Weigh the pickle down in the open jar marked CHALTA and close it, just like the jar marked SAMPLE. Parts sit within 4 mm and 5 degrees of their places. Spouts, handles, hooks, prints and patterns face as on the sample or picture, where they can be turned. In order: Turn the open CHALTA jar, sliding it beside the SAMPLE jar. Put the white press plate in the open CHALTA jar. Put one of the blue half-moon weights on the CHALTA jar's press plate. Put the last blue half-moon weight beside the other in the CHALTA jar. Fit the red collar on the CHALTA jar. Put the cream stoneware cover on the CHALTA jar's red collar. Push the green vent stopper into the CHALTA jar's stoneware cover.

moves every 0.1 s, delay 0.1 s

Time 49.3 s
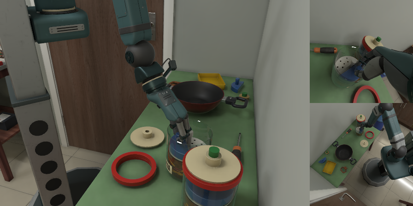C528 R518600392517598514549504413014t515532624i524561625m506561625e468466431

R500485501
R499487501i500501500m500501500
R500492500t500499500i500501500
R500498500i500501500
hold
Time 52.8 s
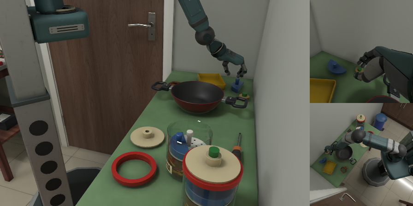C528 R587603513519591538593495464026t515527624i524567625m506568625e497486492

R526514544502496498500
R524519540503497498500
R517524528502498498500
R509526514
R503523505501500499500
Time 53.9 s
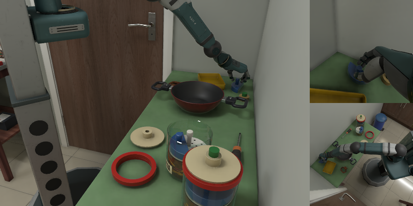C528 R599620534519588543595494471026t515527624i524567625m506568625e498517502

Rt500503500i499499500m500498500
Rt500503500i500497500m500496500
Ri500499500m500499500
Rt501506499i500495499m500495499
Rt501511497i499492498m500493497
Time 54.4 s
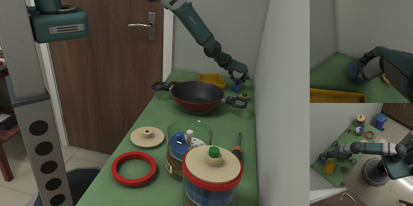C528 R599620534519588543595494470017t515531624i524563625m506563626e498517502

Rt500499500i500498500m500499500
Rt500504499i499498500m500498499
R500500500t501510497i499496499m500495498
Rt501515496i499494498m500493497
hold
Rt501514496i499493498
Rm500493498
hold
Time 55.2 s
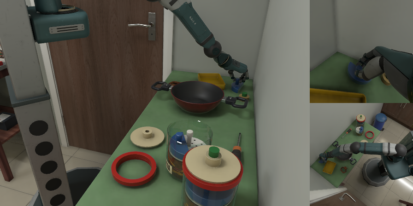C528 R599620534519588543595494470012t515533624i524560625m506561625e498517502

hold
R500491499
R499480498
R496467492500501500500
R491460484500502500500
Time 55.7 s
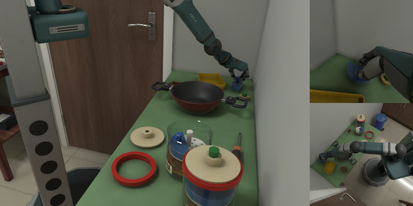C528 R599616533519588543595494470012t515533624i524560625m507561626e498512502

R485463473500504500500
R479470464500505500500
R476479458500506500500
R475486456500507500500
R475492455500507501500
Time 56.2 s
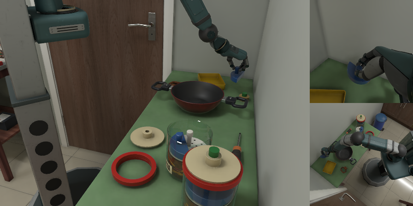C528 R591599517523588542593493463012t515533624i524560625m507561626e497487495

R475496454500507501500
R474498453500508500500
R474499453500508500500
R474499453500508501500
R474499453500508501500
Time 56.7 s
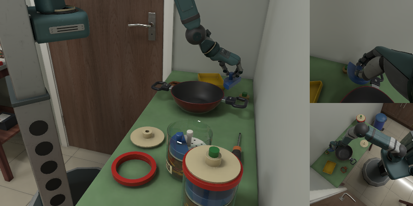C528 R577597492529588538586493450012t515533624i524560625m507561626e494476483

R474499452500509500500
R474499452500509500500m499492497
R474500453500509500500
R474501453500509500500
R475502453500510500500
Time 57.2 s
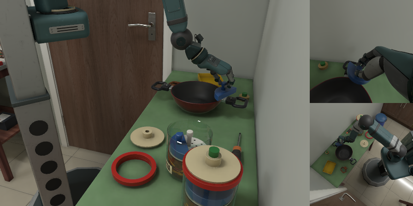C528 R564596466535588533577494436012t515533624i524560625m506561626e491471470

R475505453500510501500
R475512455500510501500
R476518457500509500500
R479527463499508500500
R483535470499507500500
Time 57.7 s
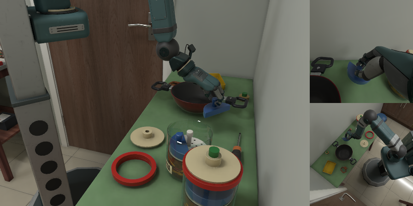C528 R551602442540588526563494423012t515533624i524560625m506560626e488473456

R490534481
R495527491500502500500
R498520497
R499514499
R499507499
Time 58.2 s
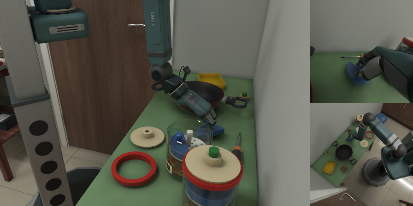C528 R546618433541588523558494419012t515533624i524560625m506560626e491488449

hold
R499500500
hold
hold
Rt501510497i499495498m500494497
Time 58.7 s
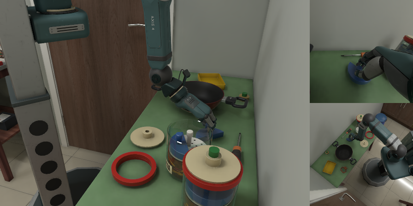C528 R546620433541588523558494419012t515533624i524560625m506560626e491490449

Rt500503499i500498499m500498499
Rt500499500i500501500m500501500
Rt500497500i500503500m500503500
Rt500495500i500505500m500505500
Rt500493500i500508500m500508500
Rt500495500i500506500m500506500
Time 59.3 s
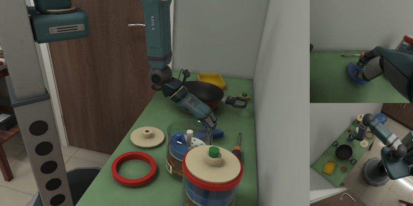C528 R546620433541588523558494419020t515529624i524564625m506564625e491490449

Rt500498500m500503500
hold
hold
R500499500499499501500
R501499500497496504500
R502500501495492507500
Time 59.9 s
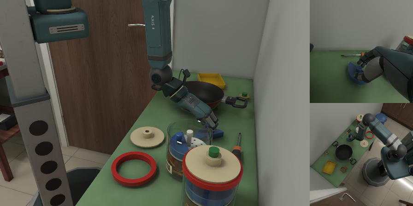C528 R546619433540589522559494420028t515525624i524569625m506569625e491490449

R503500501491487512500
R503499501489482515500
R503498502489480516500
R503499502489479516500
R504499501489478516500
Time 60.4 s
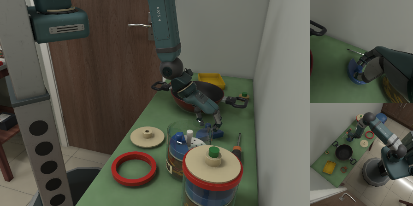C528 R546620433511599513581498442028t515525624i524569625m506569625e491485450

R503500502490477515500
R503500502491477515500
R503500502492477515500
R503500503493476514500
R502501503493476513500
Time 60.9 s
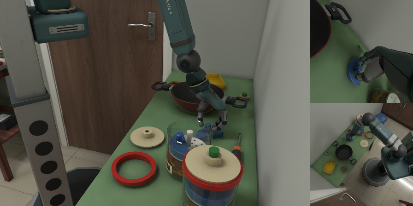C528 R547620433482598493597517481028t515525624i524569625m506569625e491484453

R501501502494475513500
R501501502495475513500
R501501503495475512500
R501501503496474512500
R501501502497474512500
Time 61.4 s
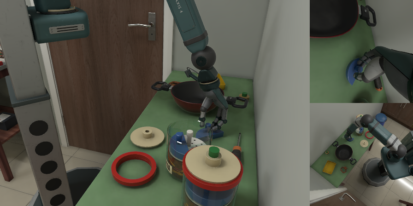C528 R547620434468590470589539523028t515525624i524569625m506569625e493487455

R501501502498474511500
R500501502499474511500
R499501502499474511500
R500501501500473510500
R500501501501474510500
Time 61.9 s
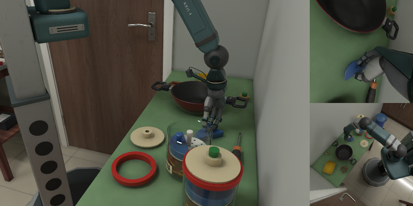C528 R547620434470582451557556559028t515525624i524569625m506569625e495492457

R499500501501479508500
R499500500501485506500
R499500500501492503500
hold
hold
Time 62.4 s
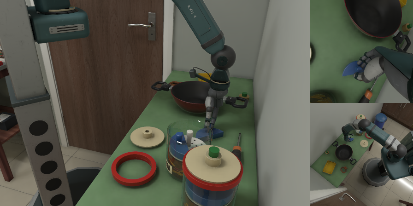C528 R547620434477580445531560574028t515525624i524568625m506568625e496496458

R500501499t500506500i500495500m500494500
R500501498t500502500i500498500m500499500
Rt500505499m500498499
Rt501509498i499498499m500498498
Rt501509498
Rt501509498i499496499m500496499
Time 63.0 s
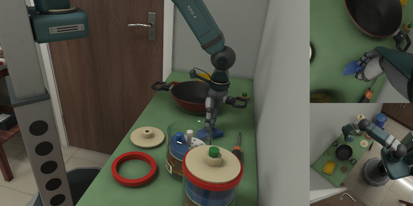C528 R547621434477580445531560574021t515529624i524566625m506565625e496497458

Rm500495499
Rt500509498
R500499500i500497499m500494498
R500493500t500510497
R500488500500502500500t500510497i500496499m500494498
R501489500500508500500i499494499
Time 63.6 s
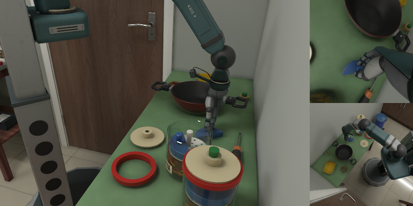C528 R547619434477580445531560573017t516532623i524565625m506564624e496496458

R501493499500515500500t500504499i499494499m500496499
R502496498500522500500t500503499i499495499
R503498498500527500500t500504499i499494499
R503499498500529499500t500507498i499494498
R501499498500530498500t500508498m500496498
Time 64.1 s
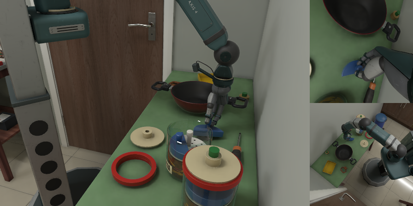C528 R547616433460580455553560560015t515533623i524564625m506563624e495495457

R501499498499529496500t500509498i499493498m500495498
R500499498499528494500
R500499498499529493500
R500498497500529493500t501508498
R499499497501528494500
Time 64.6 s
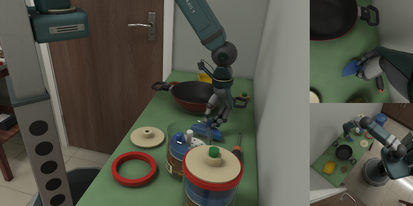C528 R547616433449584480581554521014t515534623i524564625m506563624e494492454

R499499498501528493500
R499499498502529493500
R498499498502527493500
R499499498502522494500
R499499498502516496500
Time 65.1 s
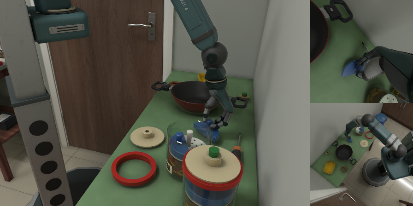C528 R547616433457590509587544476014t515534623i524564625m506563624e492488452

R499499499501509498500
hold
hold
R500503500501501502500
R500507499502502505500
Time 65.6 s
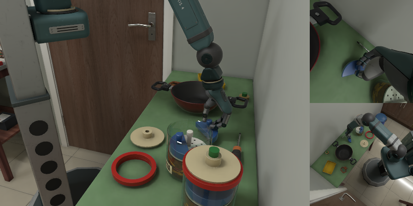C528 R547616433463591517584541464014t515534623i524564625m506563624e491486451

R499509499502502505500
R499508499501502503500
R499505500
R500501500500500500500
hold
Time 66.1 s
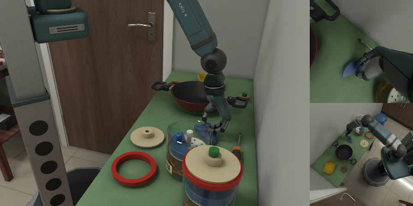C528 R546620433458588521580547462015t516533624i524564625m506562624e492492451

hold
R500500500t500506498i499495498m500497499
Rt500502500i500498500m500499500
Rt500499500i500501500m500501500
Rt500497500i500503500m500503500
Rt500497500i500504500m500504500
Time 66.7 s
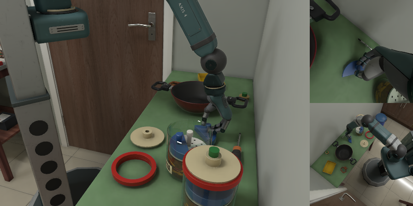C528 R547620432458588521580547462016t516532624i525565625m506563624e492492451

Rt500497500
Rt500497500i500501500
Rt500497500
R500500501500501499500t500497501m500501501
R499500500499504496500i499500500
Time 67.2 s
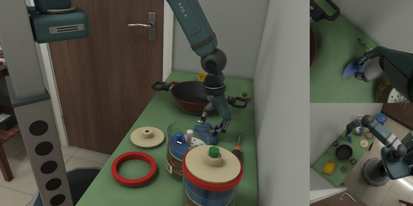C528 R547620433458588521580547462024t516528624i524568625m506567625e492492451

R499499500498507493500t500498500
R498499500498509491500t500499500
R498499500498510489500
R498499500498511488500
R497500500499511487500
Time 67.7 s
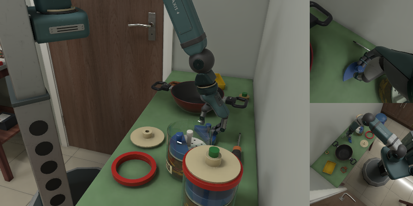C528 R547620433476594523580533449027t515526624i523568625m506568625e491487451

R498500500499511487500
R498500500499510487500
R498500500500510487500
R497500500500510487500
R497501501501510486500
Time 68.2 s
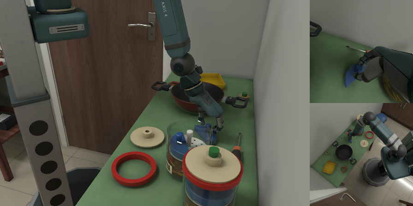C528 R547620433505597524573513433027t515525624i523568625m506568625e490484450

R497501501501510486500
R497501500501509486500
R497501500501508486500
R497501500502507488500
R497501501502506490500
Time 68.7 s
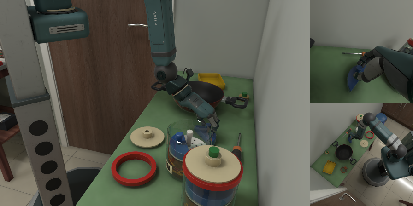C528 R546620433534591523562497421027t515525624i523568625m506568625e491488449

R499500500501504494500
R500500500500501498500
hold
R500500500500500500500
Rt500506500i500495500m500495500
Rt500510500i500490500
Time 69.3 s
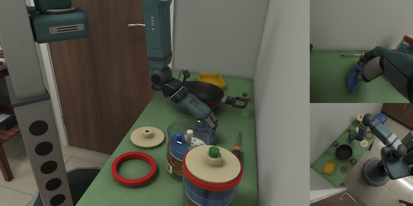C528 R546620433541588523558494419027t515526624i523568625m506568625e491490449

Rt500505500i500495500m500495500
Rt500504500i500495500m500494500
Rt500500499i500499500m500497500
Rt500506498i500496499m500498499
Rt501512496i499495498m500497497
R500501500i499495498
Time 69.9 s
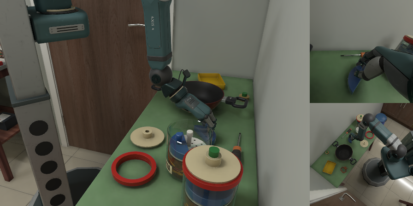C528 R546620433541588523558494419014t515532624i524561626m506561626e491490449

Rm500496498
Ri499495499
hold
hold
R500490500
R499478500500501499500
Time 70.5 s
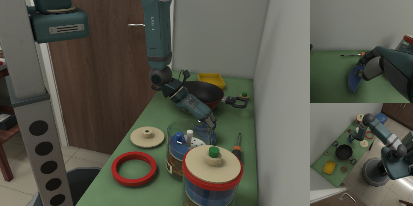C528 R546620433541588523558494419013t515533624i524560626m506562625e491490449

R498464498501502497500i499494498
R497453496501503497500
R496449492501504497500t502512497i499493498m500495498
R495450487501505496500t502514496i499493497m500494497
R492453481501507496500
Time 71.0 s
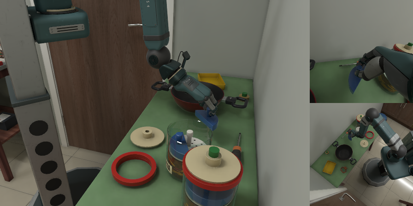C528 R545600430546586522554492416013t515533624i524560625m506562625e485473450

R489458475501508497500t502515495i499492497m499493497
R485467467501510497500
R483476460501511496500
R481483455501512496500
R480490454501512497500
